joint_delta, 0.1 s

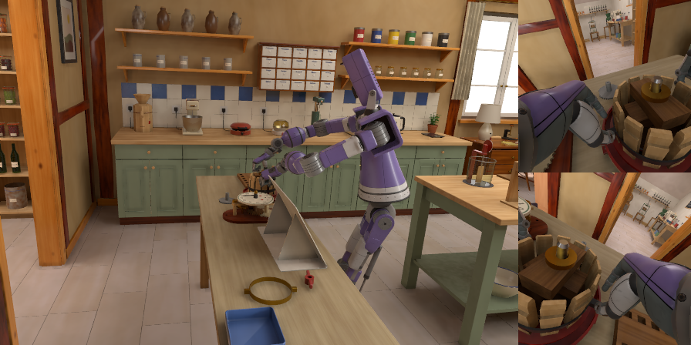R joints 81 47 -92 65 98 -31 -6, 590 -258 112, -2 16 -99, 94 33 3, 13, tips 15 27 124, 15 66 125, 7 44 74, -10 40 66. L joints 72 13 -89 85 18 -67 112, 529 -81 111, 16 -37 -91, -94 -33 -3, 15, tips 15 -25 124, 15 -68 126, 6 -43 74, -10 -41 66. Torso joints 527. Base. Camera 315 2000 779, 12 -95 -27, -99 -13 5

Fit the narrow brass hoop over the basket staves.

R549569480599448479574499t500500500i500500500m500500500r500500500 L543578497603556505453501t500501500i500500501m500500500r500500500 B500500500
